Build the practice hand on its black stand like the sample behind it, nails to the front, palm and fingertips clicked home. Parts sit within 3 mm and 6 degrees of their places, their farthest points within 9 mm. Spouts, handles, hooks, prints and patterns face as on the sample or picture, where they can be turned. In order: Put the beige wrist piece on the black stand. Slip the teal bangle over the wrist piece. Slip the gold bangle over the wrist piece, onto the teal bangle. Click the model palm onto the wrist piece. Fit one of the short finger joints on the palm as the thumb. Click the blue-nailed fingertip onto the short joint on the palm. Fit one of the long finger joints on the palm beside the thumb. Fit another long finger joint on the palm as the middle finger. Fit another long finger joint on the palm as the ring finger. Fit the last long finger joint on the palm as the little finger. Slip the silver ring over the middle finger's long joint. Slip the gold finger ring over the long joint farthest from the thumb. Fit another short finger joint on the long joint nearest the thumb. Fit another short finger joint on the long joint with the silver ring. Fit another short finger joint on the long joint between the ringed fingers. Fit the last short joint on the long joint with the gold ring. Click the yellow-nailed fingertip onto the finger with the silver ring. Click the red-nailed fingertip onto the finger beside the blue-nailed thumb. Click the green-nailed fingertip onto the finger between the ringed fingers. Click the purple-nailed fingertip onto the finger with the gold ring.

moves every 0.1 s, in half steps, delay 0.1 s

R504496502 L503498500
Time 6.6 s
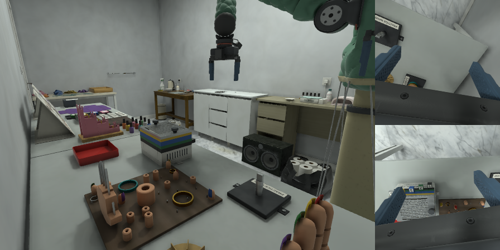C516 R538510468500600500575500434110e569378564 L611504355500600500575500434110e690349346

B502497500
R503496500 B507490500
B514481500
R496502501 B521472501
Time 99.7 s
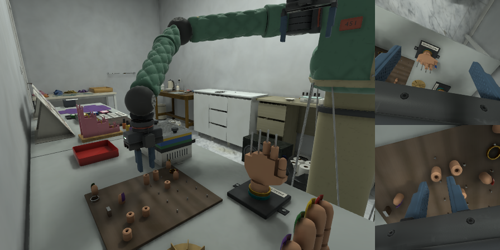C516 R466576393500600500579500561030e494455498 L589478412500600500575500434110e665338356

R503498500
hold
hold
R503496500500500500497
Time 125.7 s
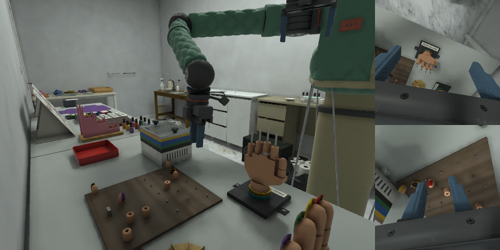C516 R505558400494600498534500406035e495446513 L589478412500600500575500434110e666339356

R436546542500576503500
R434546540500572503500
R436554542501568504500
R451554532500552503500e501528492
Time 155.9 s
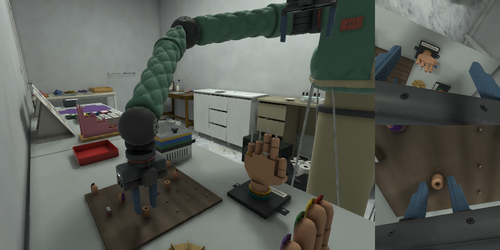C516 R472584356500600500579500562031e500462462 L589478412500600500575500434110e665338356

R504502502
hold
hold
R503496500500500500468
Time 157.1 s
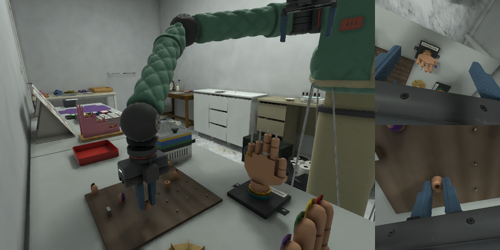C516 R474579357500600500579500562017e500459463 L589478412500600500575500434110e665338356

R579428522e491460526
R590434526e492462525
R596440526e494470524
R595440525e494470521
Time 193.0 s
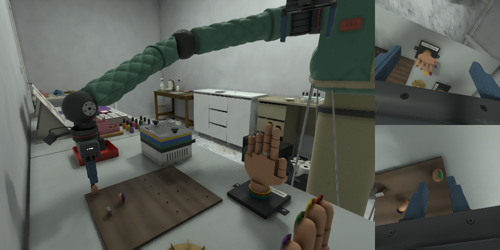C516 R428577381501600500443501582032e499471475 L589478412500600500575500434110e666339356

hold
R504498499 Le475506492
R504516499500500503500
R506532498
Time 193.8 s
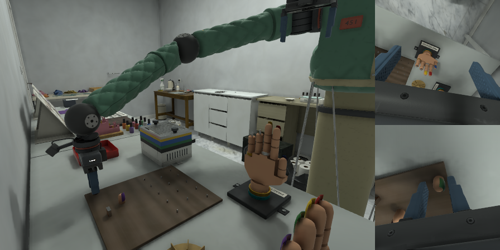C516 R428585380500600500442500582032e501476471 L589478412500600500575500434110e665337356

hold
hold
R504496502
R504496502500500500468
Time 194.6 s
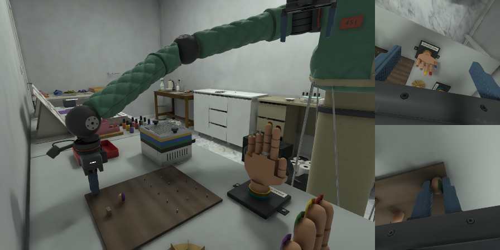C516 R428586380500600500442500582017e501476471 L589478412500600500575500434110e665337356

hold
R506482500
R510460499500502500500
R528442499500510500500e494474508
R558434500500522500500e486460527
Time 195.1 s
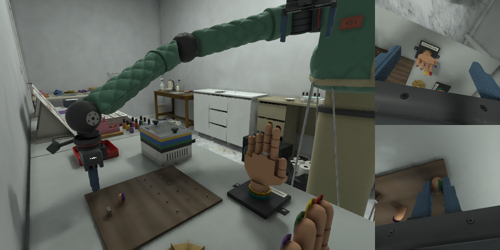C516 R430582380500600500444500583017e500474473 L589478412500600500575500434110e665337356

R584434500500532500500
R599442499500540500500
R605452497500544500500
R608456497500546497500e495476522
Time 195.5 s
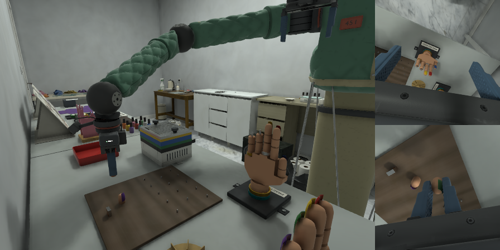C516 R447570380499600500465500594017e496463485 L589478412500600500575500434110e665337356

R610456496500550497500
R609454499500552497500
R609456499502554499500
R607454499500556500500e498484507
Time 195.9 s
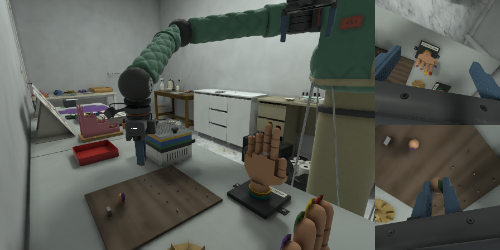C516 R469561380499600500500500600017e495457494 L589478412500600500575500434110e665337356

R610454496500556500500e498484501
R607454499500556497500e499488496
R607456499500556497500
R608456497502556499500
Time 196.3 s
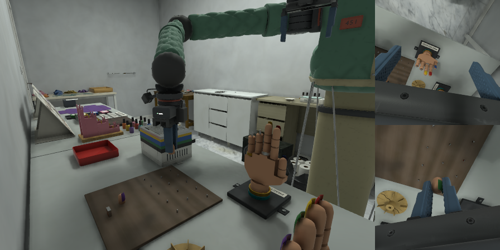C516 R491552379499600500540500591017e494452498 L589478412500600500575500434110e665337356

R608456497502556499500
R608454497500554500500e500492484
R607456499500552500500e500492482
R607456499499550498500e500492479
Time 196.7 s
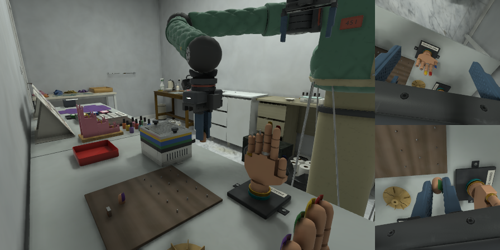C516 R513543379499600500573501568017e494449498 L589478412500600500575500434110e665338356

R607458499500548497500e501496473
R607456499502546499500e501494465
R604456498500540500500e501492465
R604458498500536500500
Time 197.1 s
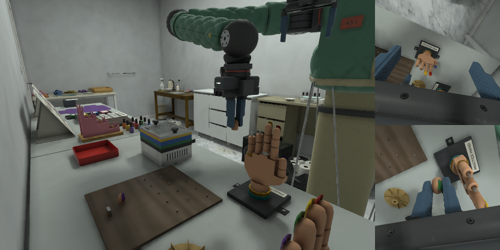C516 R535535379500600500592500540017e494447494 L589478412500600500575500434110e664338356

R584478500502526499500
R550508500502514499500
R526520499500506500500
R508512501
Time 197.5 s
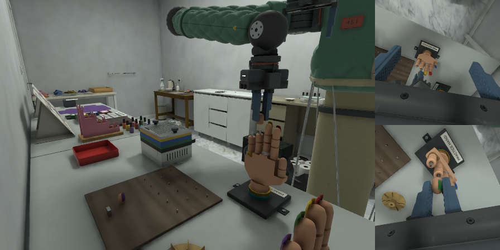C516 R549533379500600501597500525017e495446488 L589478412500600500575500434110e664337356

R503500500
hold
hold
hold
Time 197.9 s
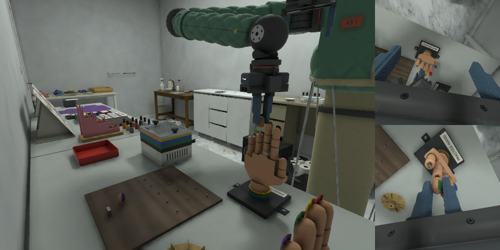C516 R549534379500600500597500524017e495447487 L589478412500600500575500434110e664337356

hold
R504498499
hold
hold
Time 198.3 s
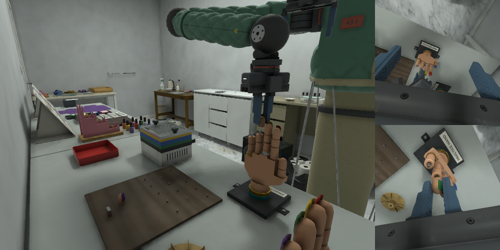C516 R550534378500600500597500525017e495447487 L589478412500600500575500434110e664337356

hold
R503500500
R502504499
R500510500
R501514502500502500500
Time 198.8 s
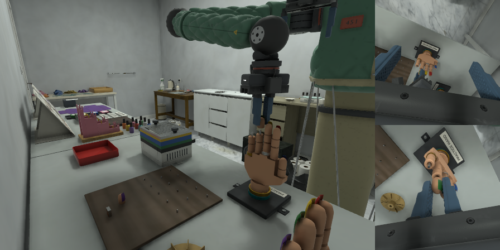C516 R549535378500600500597500525017e495448487 L589478412500600500575500434110e664337356

R503518500
R504518499
R504522502
R503522503
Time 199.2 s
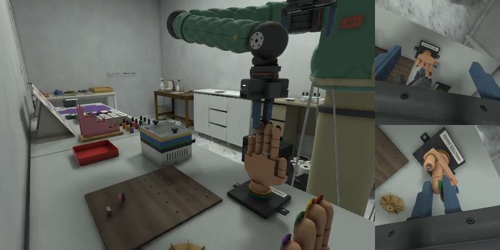C516 R549538378500600500597500524017e495450486 L589478412500600500575500434110e664337356

R501522502
R501522502502500499500
hold
hold
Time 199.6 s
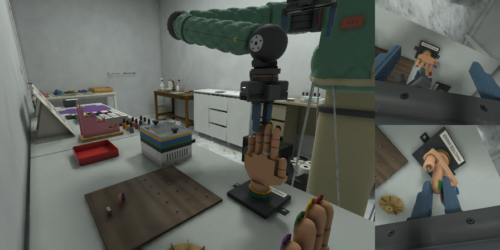C516 R549539378500600500597500524017e495451486 L589478412500600500575500434110e664338356

hold
R503504503e500498494
R503496503
R503494500
hold
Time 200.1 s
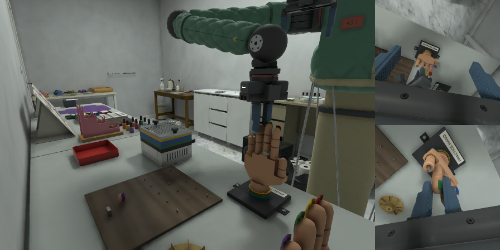C516 R549539378500600500597500524017e495450486 L589478412500600500575500434110e664338356

hold
hold
hold
hold
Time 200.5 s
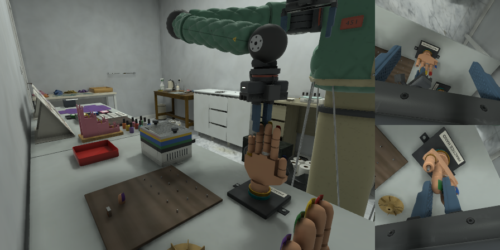C516 R549539378501600500597499524017e495449486 L589478412500600500575500434110e664338356

R503496500
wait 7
R503496500500500500515
hold
hold
hold
hold
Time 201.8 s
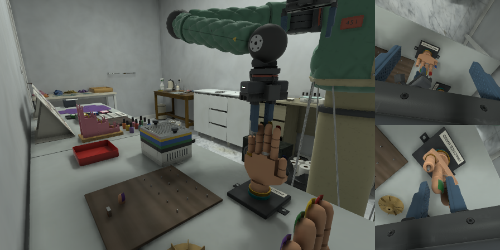C516 R549539378501600500597499524032e495449486 L589478412500600500575500434110e664338356

R503482500
R504456502
R498426501
R489404499e496460514
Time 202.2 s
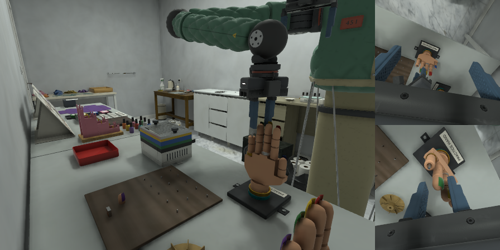C516 R549535378500600500597500524032e495448487 L589478412500600500575500434110e664338356

R461424497500504500500e498464520
R425468493500510500500
R403516494500514500500
R399542492501516502500
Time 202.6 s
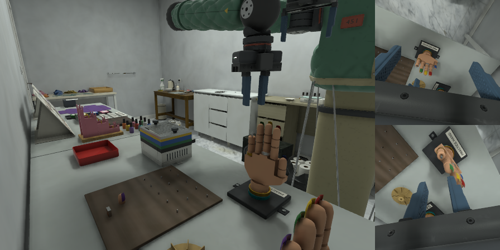C516 R541522377501600500598499521032e494441492 L589478412500600500575500434110e664337356

R399556492501518502500
R404556490498518501500e500524500
R406554491498518501500
R406552491500520503500
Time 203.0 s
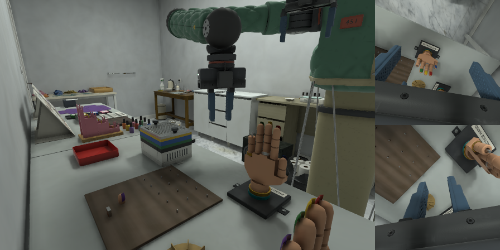C516 R519533376501600500600499509032e494446495 L588478412500600500575500434110e664337356

R407554493500520503500
R403556494498520501500
R401556492500522500500e503532476
R402556489501522502500e504530462
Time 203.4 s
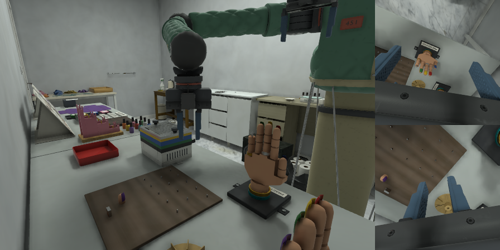C516 R498544374500600500600500494032e494451495 L589478412500600500575500434110e665338356

R406554488500520503500e505532456
R403556491498520501500e506538458
R406554491498518501500
R403554491500516503500
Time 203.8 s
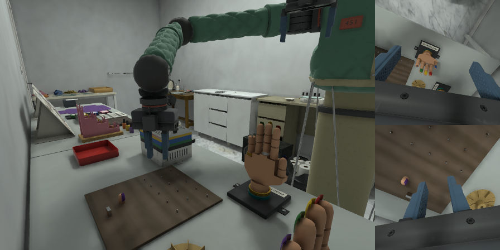C516 R477557372501600500598499479032e495457489 L589478412500600500575500434110e665338356

R410556493500514503500
R415558493498514501500
R438554495498510501500
R471548496e516538447
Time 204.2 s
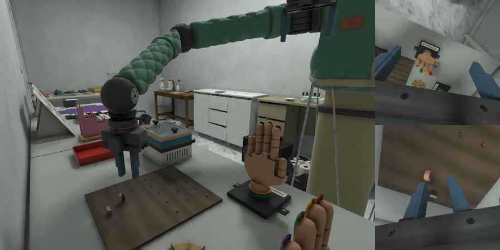C516 R457570370501600500595499468032e497465481 L589478412500600500575500434110e665338356

R496532498500502503500
R503512500
hold
hold
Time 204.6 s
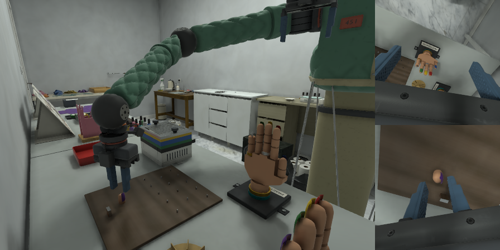C516 R452578370500600500594500466032e498469477 L589478412500600500575500434110e664337356

R503498500
R503516500
R503534497
R504538499
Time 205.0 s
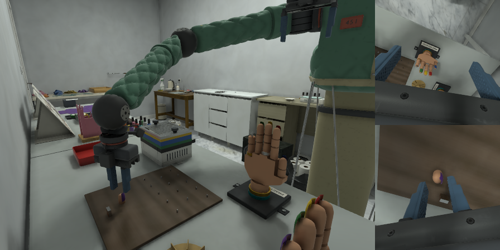C516 R452579370500600500594500466032e499470476 L589478412500600500575500434110e664337356

R504530499
R503516503500500500500
hold
hold
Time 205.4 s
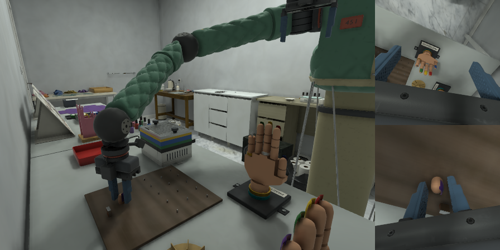C516 R453586369500600500594500466032e500474474 L589478412500600500575500434110e664337356

hold
hold
hold
R503496500500500500468
hold
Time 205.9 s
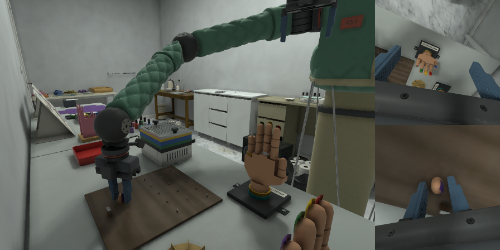C516 R453586369500600500594500466032e500474474 L589478412500600500575500434110e664337356

hold
hold
hold
hold
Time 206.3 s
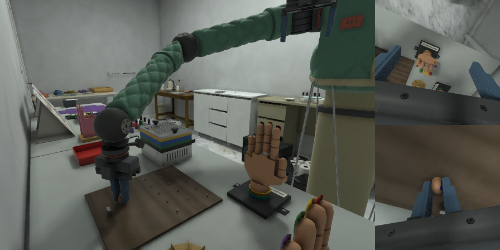C516 R453586369500600500594500466017e500474474 L589478412500600500575500434110e664337356

R506484500
R508462501500498500500
R525440505500494500500e492476506
R552430508500486500500e488464520
R578432512500478500500
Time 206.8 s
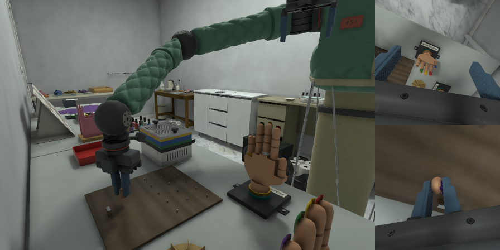C516 R454580370500600500595500468017e499470477 L589478412500600500575500434110e665337356

R593440513500474500500
R601446514502472499500
R602450515502470499500
R601450514502468499500e496478517
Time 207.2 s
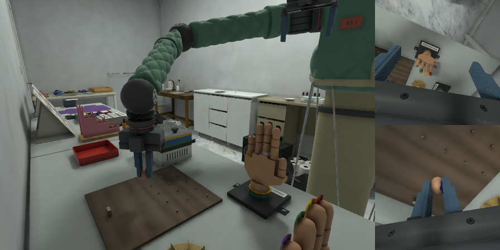C516 R472568372499600500599500485017e496462487 L589478412500600500575500434110e665337356

R602450515502464499500e496476514
R603450512502464499500e498480513
R604448514500464500500e498482510
R600448515500466500500
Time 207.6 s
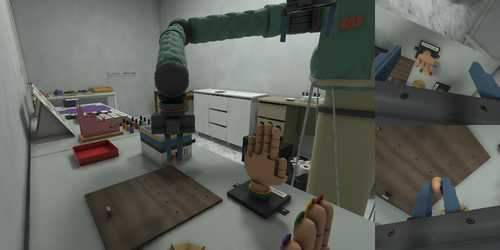C516 R493558375500600500600500510017e495456494 L589478412500600500575500434110e665338356

R602450515502464499500
R601450514502466499500
R600450512502466499500
R603450512500468500500e499484490
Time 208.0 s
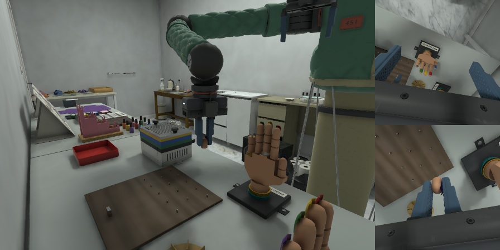C516 R514548379499600500594501534017e494452497 L589478412500600500575500434110e665338356

R601450514500470500500e500480484
R601450514502474499500e498480486
R598454514502476499500e500488479
R580472511502482499500e500496479
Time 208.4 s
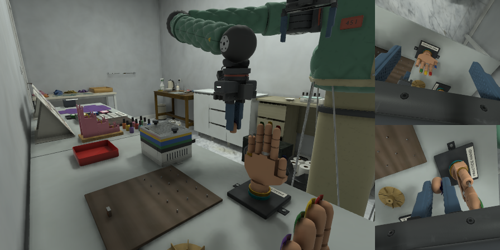C516 R534538381499600500584501554017e494447495 L589478412500600500575500434110e664338356

R548506507e500512484
R522520505499496498500e502518487
R508512501
R503500500500500500500
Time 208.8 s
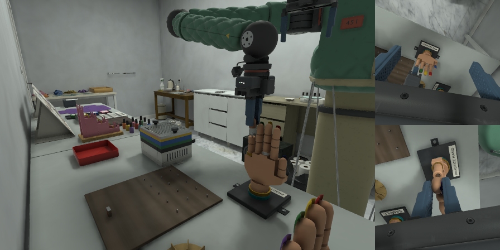C516 R545537383500600500579500561017e494447493 L589478412500600500575500434110e664338356

hold
hold
R503508500
R504518499
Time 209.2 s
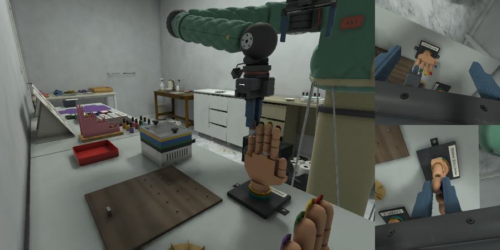C516 R545537383500600500579500561017e494447492 L589478412500600500575500434110e664337356

R503524500
R503522500
R504520502
R504522502
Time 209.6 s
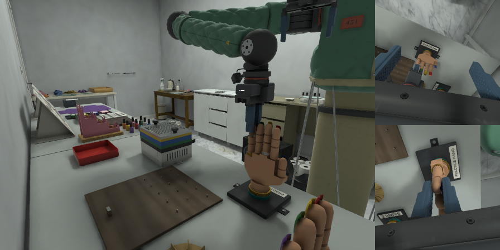C516 R546541383500600500579500561017e494450492 L589478412500600500575500434110e664338356

R503522500
hold
hold
hold
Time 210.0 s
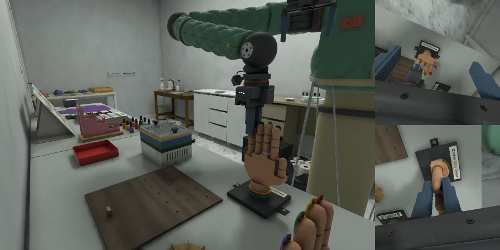C516 R546543383500600500579500561017e494450491 L589478412500600500575500434110e664338356

hold
R503504500
R503494500
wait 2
R503492500500500503500
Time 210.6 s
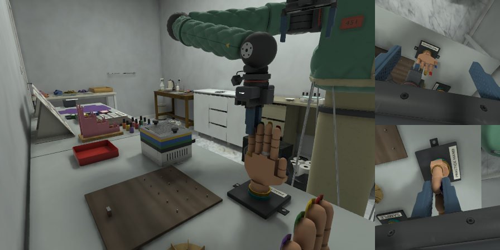C516 R546543383500600500579499561017e494451492 L589478412500600500575500434110e664338356

hold
hold
hold
R503496500
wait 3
